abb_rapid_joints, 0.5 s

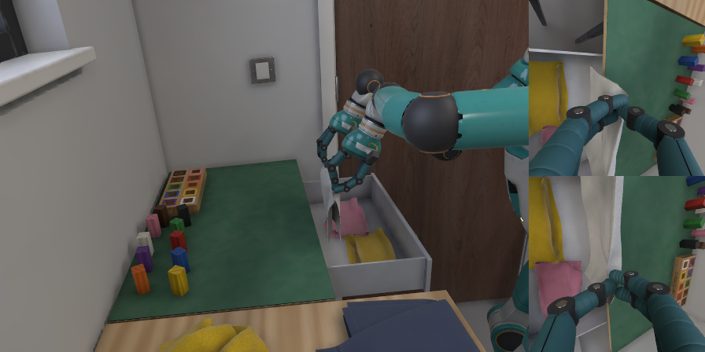R joints 51 4 -4 98 10 -108 4, 572 -100 954, 48 14 -87, 82 28 50, 0, tips 0 -9 143, 12 -1 146, -12 4 143. L joints 93 38 -79 101 -120 89 103, 522 59 955, 48 15 -87, 82 28 50, 0, tips 0 8 143, 12 5 145, -12 -5 145. Torso joints 482. Base. Camera 410 986 1415, 28 -87 -41, -96 -26 -10
T_ROB_R: MoveAbsJ [51.1,4.3,-3.9,98.0,10.3,-107.7,4.3], vmax, fine, tool0;
T_ROB_R: g_MoveTo 0.0;
T_ROB_R: Set_thumb [0.0,-8.7,143.0];
T_ROB_R: Set_index [11.5,-1.2,145.6];
T_ROB_R: Set_middle [-11.5,4.5,142.8];
T_ROB_L: MoveAbsJ [93.1,37.7,-79.4,101.3,-119.9,88.7,103.4], vmax, fine, tool0;
T_ROB_L: g_MoveTo 0.0;
T_ROB_L: Set_thumb [0.0,7.8,143.4];
T_ROB_L: Set_index [11.5,4.8,144.5];
T_ROB_L: Set_middle [-11.5,-4.8,144.7];
Set_torso [482.2];
Set_base [0.0,0.0,0.0];

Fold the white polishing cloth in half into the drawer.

T_ROB_R: MoveAbsJ [51.1,4.3,-3.9,98.1,10.2,-107.8,4.4], vmax, fine, tool0;
T_ROB_R: Set_thumb [0.0,1.8,137.9];
T_ROB_R: Set_index [11.5,-12.3,140.2];
T_ROB_R: Set_middle [-11.5,2.1,141.6];
T_ROB_L: MoveAbsJ [93.0,37.8,-79.4,101.6,-119.9,88.8,103.5], vmax, fine, tool0;
T_ROB_L: Set_thumb [0.0,-4.3,137.3];
T_ROB_L: Set_index [11.5,13.1,140.0];
T_ROB_L: Set_middle [-11.5,4.1,140.8];
Set_base [-4.7,5.7,-0.1];
